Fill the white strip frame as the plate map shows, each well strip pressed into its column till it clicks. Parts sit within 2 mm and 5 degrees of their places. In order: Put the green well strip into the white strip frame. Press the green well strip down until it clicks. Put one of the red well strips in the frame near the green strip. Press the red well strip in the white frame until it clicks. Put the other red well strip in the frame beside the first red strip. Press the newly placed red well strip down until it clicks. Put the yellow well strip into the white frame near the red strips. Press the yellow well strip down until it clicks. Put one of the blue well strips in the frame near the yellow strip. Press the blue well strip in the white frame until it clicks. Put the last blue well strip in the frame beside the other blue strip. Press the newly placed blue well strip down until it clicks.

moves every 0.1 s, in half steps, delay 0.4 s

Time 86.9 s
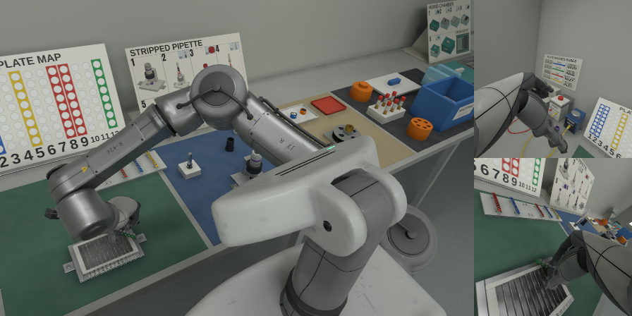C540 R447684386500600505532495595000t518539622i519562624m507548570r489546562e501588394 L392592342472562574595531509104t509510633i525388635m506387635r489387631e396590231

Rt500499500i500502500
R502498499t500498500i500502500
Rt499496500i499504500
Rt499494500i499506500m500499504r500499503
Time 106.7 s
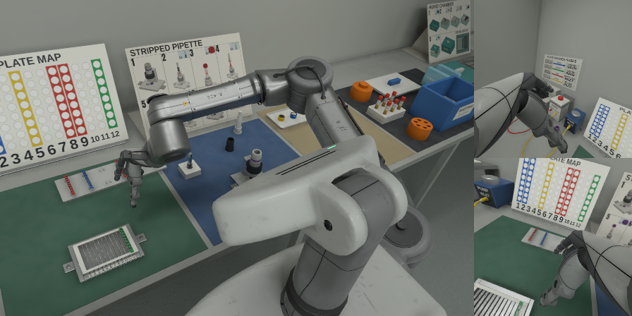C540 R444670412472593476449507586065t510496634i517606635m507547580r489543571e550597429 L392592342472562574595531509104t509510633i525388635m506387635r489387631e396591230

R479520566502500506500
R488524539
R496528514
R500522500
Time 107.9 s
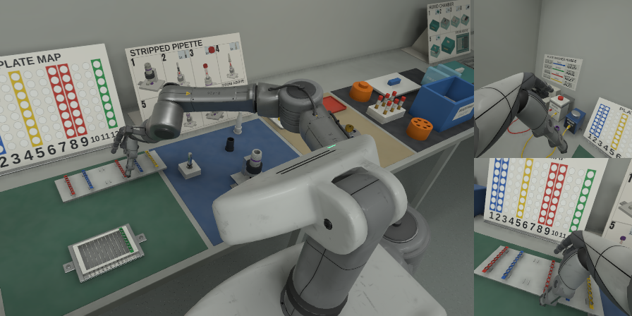C540 R433678444465591477449501586065t510496634i517606635m507547580r489543571e549611431 L392592342472562574595531509104t509510633i525388635m506387635r489387631e396591230

R501522498
R501526498502502499500
R501520498
R501512498
R504506499
hold
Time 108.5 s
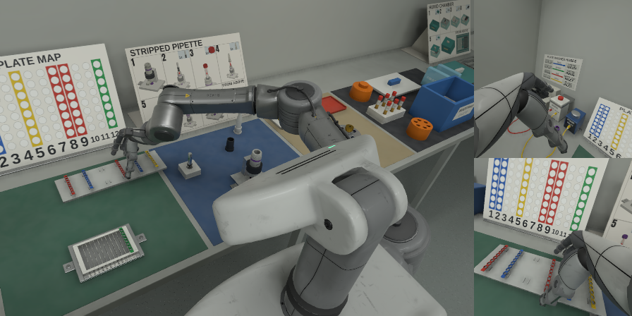C540 R433680444465591477449501586065t510496634i517606635m507547580r489543571e549612431 L392592342472562574595531509104t509510633i525388635m506387635r489387631e396591230

hold
hold
Rt500502500i499498500
Rt501505500i500495500
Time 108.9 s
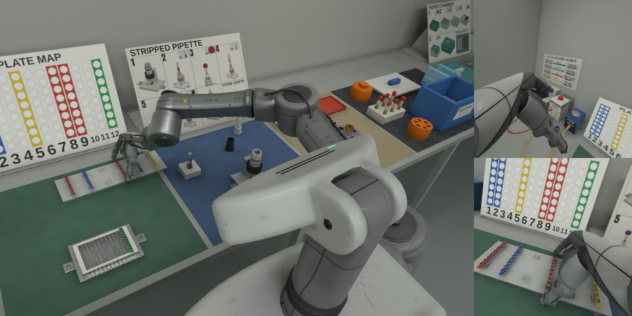C540 R433684444465591478449501586065t510496634i517606635m507547580r489543571e548613430 L392592342472562574595531509104t509510633i525388635m506387635r489387631e396591230

Rt501508500i500492500
Rt501510500i500490500
Rt500503500i500497500
Rt500504500i500496500m500500497r500501498
Rt500506500i500495500r500500497
R502490499t500506500m500500496r500500497
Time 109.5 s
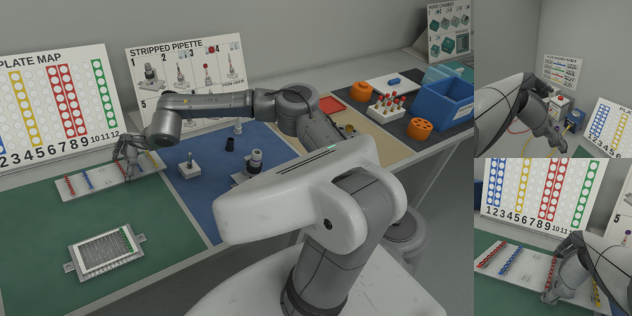C540 R433684444465591479449501586057t510501634i516601636m507547580r489543571e548614430 L392592342472562574595531509104t509510633i525388635m506387635r489387631e396591230

R501482498t500505500m500500497r500500497
R503468497t500505501m500500497
R506456490t500505501r500501498
R508452469
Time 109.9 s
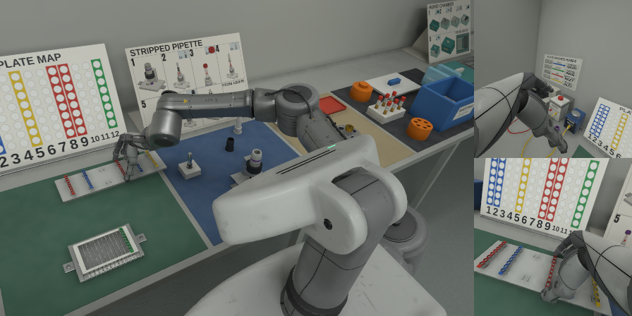C540 R433684444465591479449501586052t511504634i516598635m507547578r489544569e548614430 L392592342472562574595531509104t509510633i525388635m506387635r489387631e396591230

R513456442
R516466418
R520476403
R522488394e492470494
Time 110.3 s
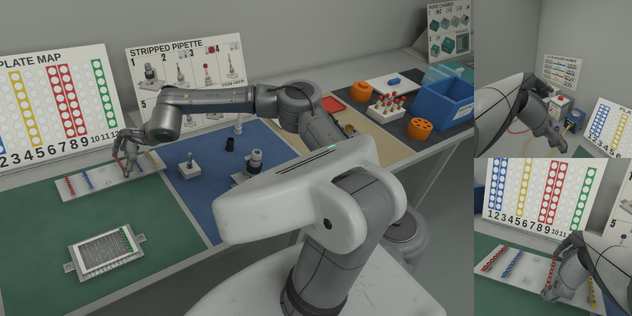C540 R433678443465591479449501586052t511504634i516598635m507547574r489544566e549610431 L392593342472562574595531509104t509510633i525388635m506387635r489387631e396591230

R522494394t500505500
R521498392t500505500
R522500394498502499500t500505500
R522500394t500505500i501495501
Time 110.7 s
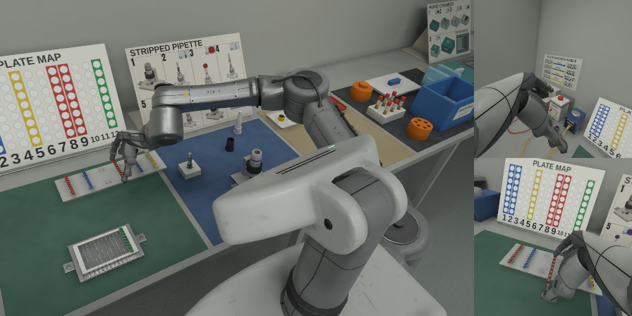C540 R436671428464591479450500586052t511504634i516598635m507547574r489545566e550603430 L392592342472562574595531509104t509510633i525388635m506387635r489387631e396591230

R520500395t500505500
R521504396t499505500
R518510403t499505500
R517516420500500500500t499505500
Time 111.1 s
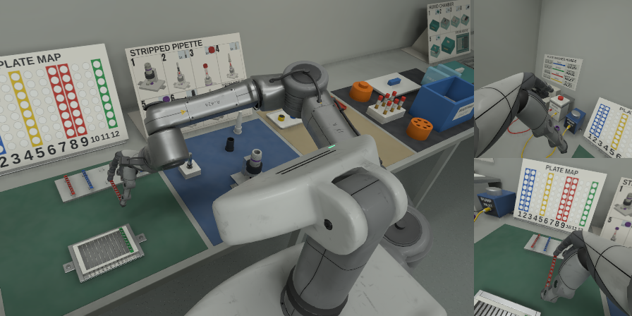C540 R440671407464591479450500587052t511504634i516598635m507547574r489545566e547599429 L392592342472562574595531509104t509510633i525388635m506387635r489387631e396591230

R512522440t500505500
R509526466t500505500
R505526488t500505500
R504522499t500505500
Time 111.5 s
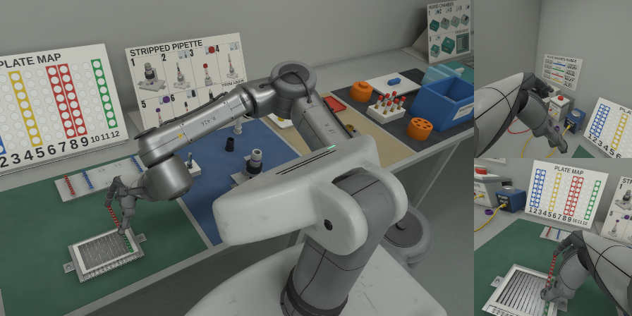C540 R444672386464591479451501587052t511504634i517598636m507547574r489545566e539599426 L392592342472562574595531509104t509510633i525388635m506387635r489387631e396591230

R502514499t500505500
R502506499t500505500
Rt500505500
hold
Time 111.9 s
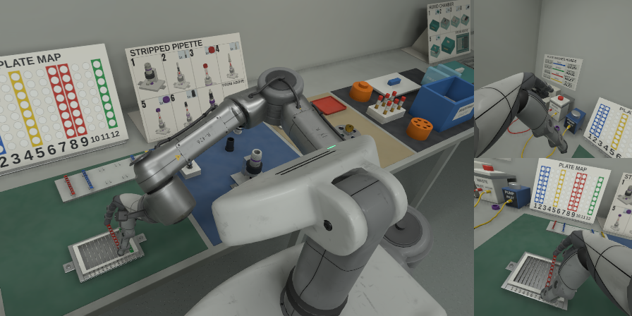C540 R445677378464591479451501587052t511504634i517598636m507547574r489545566e534602424 L392592342472562574595531509104t509510633i525388635m506387635r489387631e396590231

hold
R502504499501500498500
R502508499503502497500
R502510499
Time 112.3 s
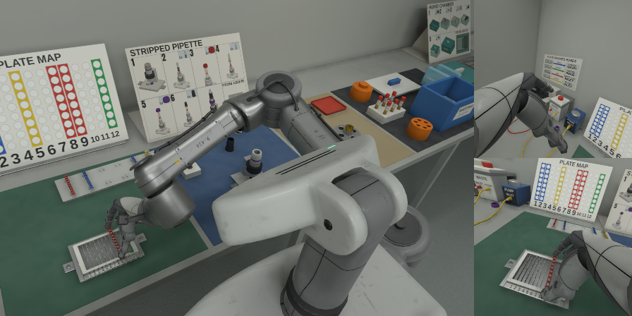C540 R445679378464591479451501587052t511504633i517598636m507547574r489545566e534604424 L392592342472562574595531509104t509510633i525388635m506387635r489387631e396590231

R502506499
R502506499
R502506499
R501506498
R503504497
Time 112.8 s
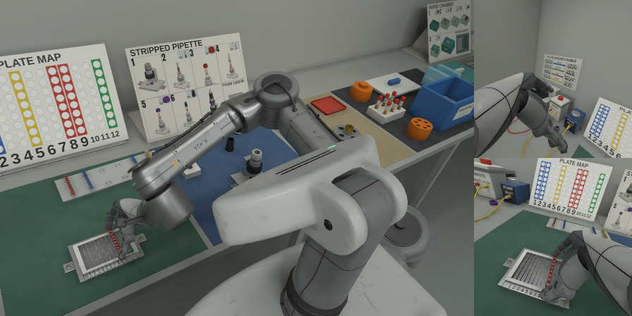C540 R445681378465592480451500587052t511504633i517598636m507547574r489545566e532604424 L392592342472562574595531509104t509510633i525388635m506387635r489387631e396590231

R504502499
hold
hold
Rt500504500i499496500
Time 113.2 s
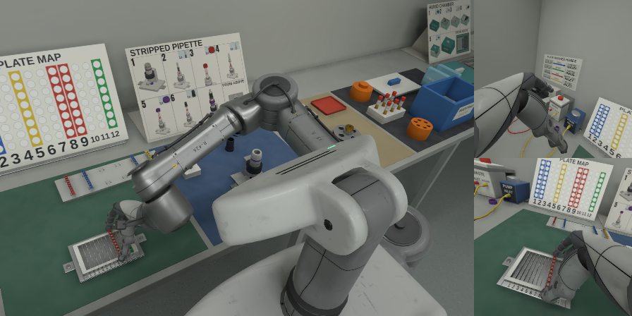C540 R445682378465592480451500587052t511504633i517598636m507547574r489545566e532606424 L392592342472562574595531509104t509510633i525388635m506387635r489387631e396590231

Rt500501500i500499500
R502498499t500499500i500501500
hold
Rt500499500i500501500
Rt500499500i500501500
Rt499497500i500503500
Rt499493500i500507500m500500502r500500502
Rm500500504r500499504
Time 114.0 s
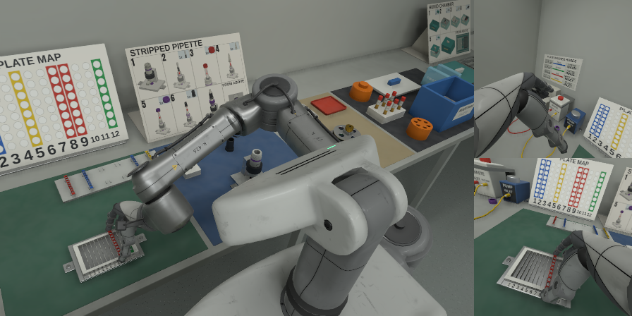C540 R445683378465592480451500587054t511503633i517599636m507547574r489545566e532606424 L392592342472562574595531509104t509510633i525388635m506387635r489387631e396590231

Rm500500505r500499504
Rr500499503
Rm500500502r500500502
Ri499500500
